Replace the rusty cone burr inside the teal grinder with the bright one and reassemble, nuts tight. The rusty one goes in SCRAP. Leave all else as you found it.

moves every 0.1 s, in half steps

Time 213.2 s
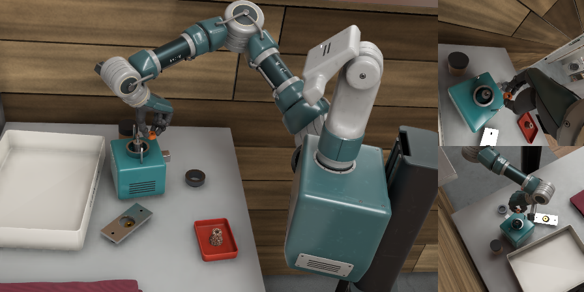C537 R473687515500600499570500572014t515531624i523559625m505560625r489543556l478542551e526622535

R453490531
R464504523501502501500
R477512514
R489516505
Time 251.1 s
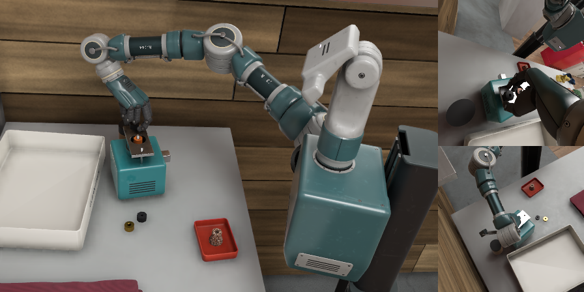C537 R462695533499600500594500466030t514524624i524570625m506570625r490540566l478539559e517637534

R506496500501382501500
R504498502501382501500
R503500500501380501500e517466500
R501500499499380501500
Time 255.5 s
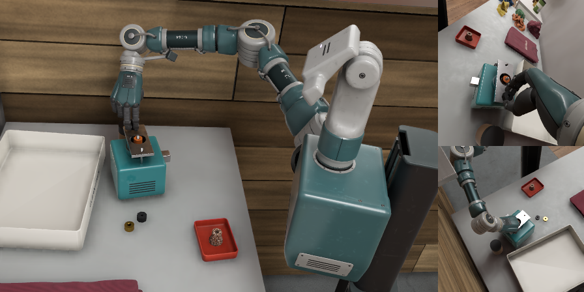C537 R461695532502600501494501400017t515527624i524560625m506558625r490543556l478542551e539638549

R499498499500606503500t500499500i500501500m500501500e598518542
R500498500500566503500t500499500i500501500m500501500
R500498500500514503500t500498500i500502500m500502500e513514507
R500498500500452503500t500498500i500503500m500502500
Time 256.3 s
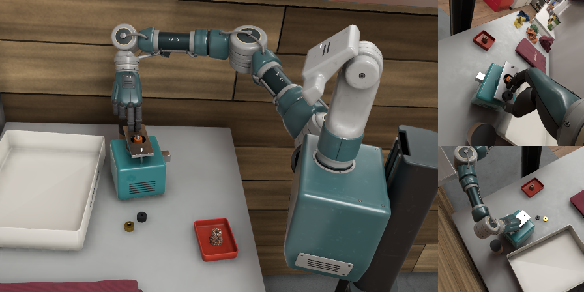C537 R461695532500600500528500404032t515522624i524570625m506569625r490540560l478541555e534642548

R506498500500382500500r500500503l501498505
R503498500501386501500r500500502l501498503
R504500499501388501500r500500502l501499503e439472442
R506500500501386501500r500500502e452452444
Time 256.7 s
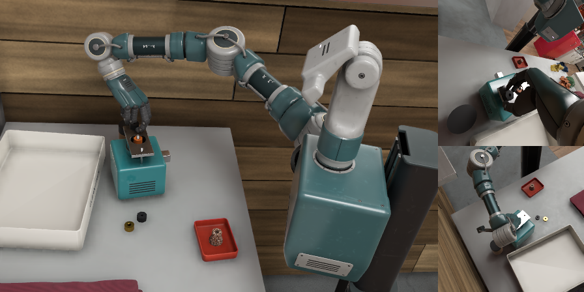C537 R462695532499600499588500452030t515524624i524569626m506570625r490540563l479539558e519640537

R506496500503384500500r500500502e469450453
R504498499501382501500r500500502l500500501
R503498500500380500500r500500502
R501500501499380501500e518466502
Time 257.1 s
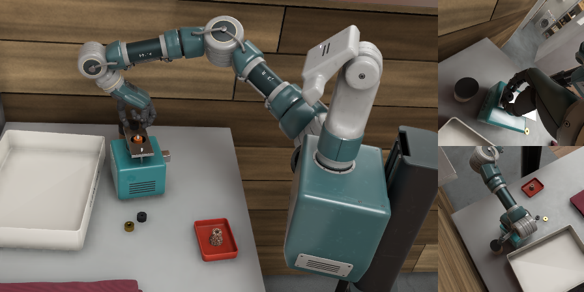C537 R462695533500600500595500531030t515524624i524569626m506570625r490540566l479539560e517631531

R503500500500382500500
R503498497500382503500e545478529
R503498497500382503500
R501498499499380501500
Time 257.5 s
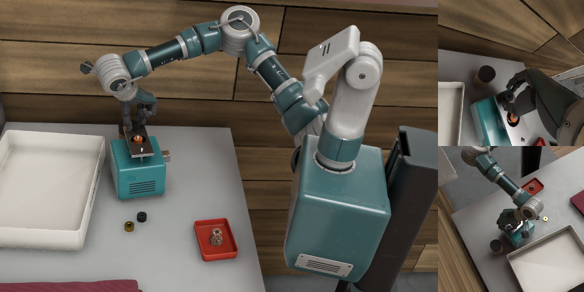C537 R462695533499600500543501590030t515524624i524569626m506570625r490540566l479539560e525625536

R500498497499380501500e572512556
R500498497499382501500e583540567
R499498499500382503500t499502500i500496500m501497500
R499500499500382503500t500505500i500494500m501495500e599560563
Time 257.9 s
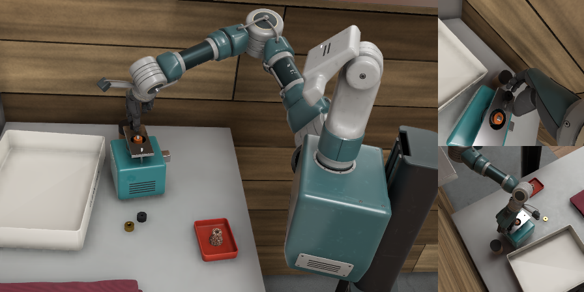C537 R461695534500600499463501593028t515525624i524567626m506568626r490540566l479539560e541631548

R497498497500382503500i500494500m500495500
R499500499500384503500t500499500i500494500m500494500
R497498500498390504500i500494500m500494500
R500498500498426504500i500494500m500494500
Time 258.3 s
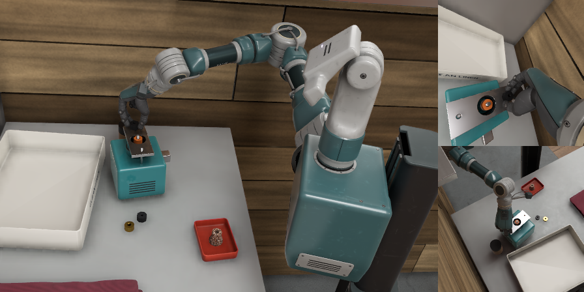C537 R461695534501600500408500540022t515525624i524561626m507561626r490540566l479539560e559641556

R500498500t500504499i499497499m500499499
Rt501511498i498495498m500497498r500500498l500500498
Rt501517496i498492497m499495497r500500497l501500497
Rt502519495i499491497m499493497
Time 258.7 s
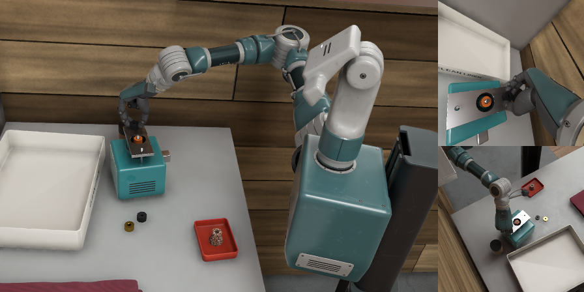C537 R461695534500600500406500535018t514527624i524561626m506560625r490540564l479539557e562643557

R501498499500520500500t502512497i499493497m500496498r500500497l501501497e492504500
R503500500500562497500r500500497
R503500500500600497500l500500498
R503500500500618497500r500500497l500500498
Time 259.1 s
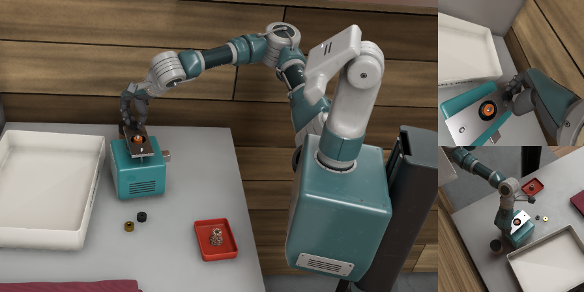C537 R461695534500600499432501573018t514527624i524560625m506560624r490540561l479540555e555641556

R506500500501620499500t502514497l500500498
R506500500503620497500t503516496i499492498m499495498r500501497l500501498e402466452
R506500500503620497500t503518495l500501498
R506500500502622496500
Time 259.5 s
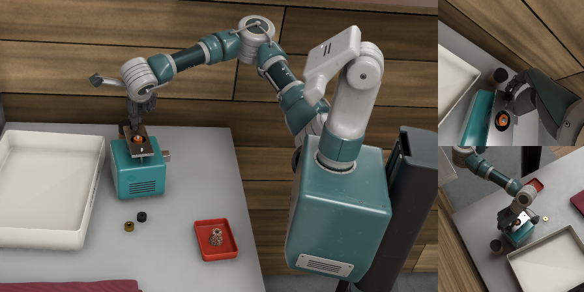C537 R462695533499600500507501600018t514527624i525560625m506559624r490541558l479541552e536635547

R506502500500622497500i498492497r499501499l500501499e421492449
R506502500502620496500l500501499e431482445
R504500499502620496500
R504500499500622497500t505518495r500501499e450504459
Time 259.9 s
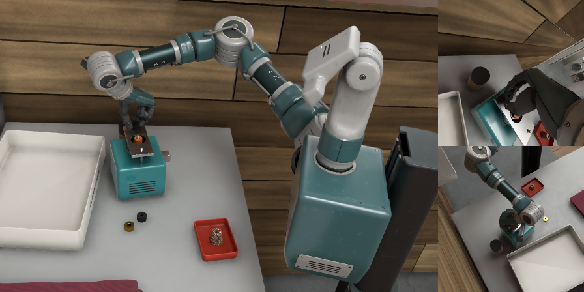C537 R462695533500600500577500563017t513527624i524560625m505559624r490541557l478542551e522633537

R504500499500622497500e460500464
R503500497501620499500e468498470
R503500497501620499500e479510484
R503500497500622500500
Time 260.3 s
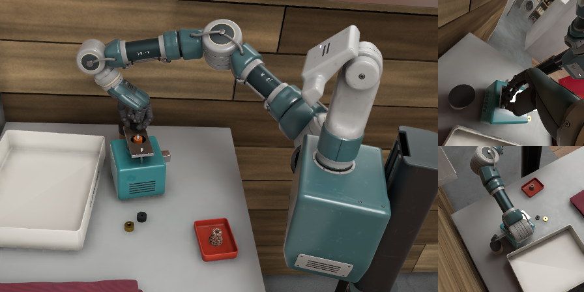C537 R462695532500600501599500487017t513527624i524560625m505559624r490542556l478542551e516633532

R501500499500622500500
R501498499499620499500
R500498497499620499500t506517495i498491497r500501499
R500498497500622500500
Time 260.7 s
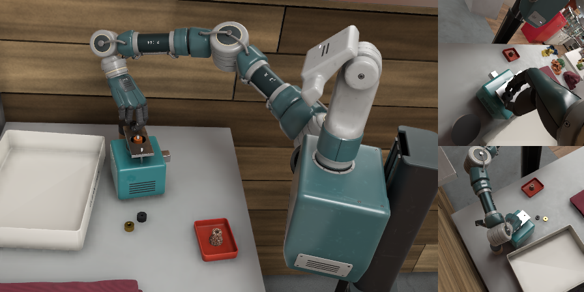C537 R462695532501600501558500418017t513528624i524560625m505559624r490543556l478542551e522637538

R499498499500622500500e586516564
R499498499499620501500
R500496500499620501500t503509498i499495498m500498499e606524562
R500496500500620500500t500501500i500499500m500499500
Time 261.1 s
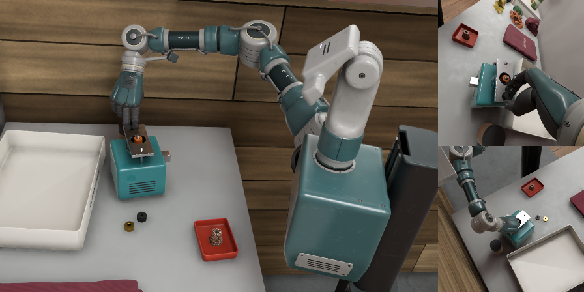C537 R461696532501600501480501402018t514528624i524561625m505560624r490543556l478542551e540639550

R499496499499600501500t500499500i500501500m500501500
R500496497498558504500t500498500i500501500m500501500e552512520
R500496497500500503500t501498500i500502500m500502500
R501498499500440503500t501498500i500503500m500502500
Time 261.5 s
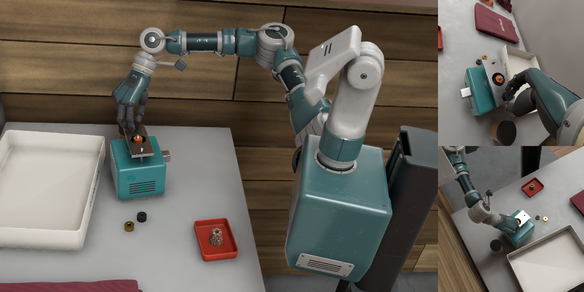C537 R461695533501600501455501411023t513525624i524563626m505562625r490543556l478542551e551641555

R503498497501400501500t501497500i500506500m500507500r500499502l500499501
R504500499499384501500t501499500r500498506l501498505
R504498499499380501500m501505500r500499504l500499504
R506498500500380500500i499502500r500498504l500499503e397498438
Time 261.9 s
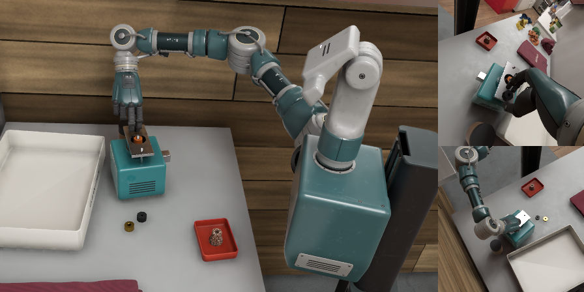C537 R461695532500600500532500405030t514523624i524569626m506569625r490541560l478540555e533642547

R504498499501382501500r500499505l501498503
R504498499501386501500e428486442
R504500499500388500500r500501503l501499503e441470441
R506498500500386500500r500500502e456450442
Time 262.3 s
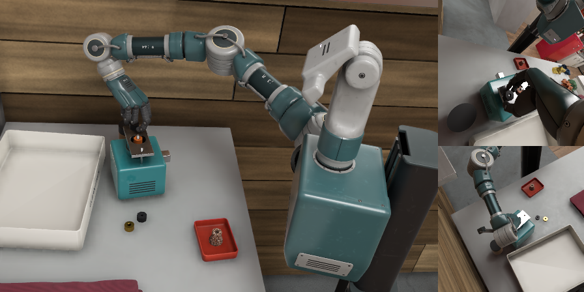C537 R462695533500600500589500455031t514524624i523570626m506569625r490540565l479538558e519639536

R504496499501382501500r500500501
R506498500501382501500l500501501
R504500502501382501500e509468495
R501500501500382500500
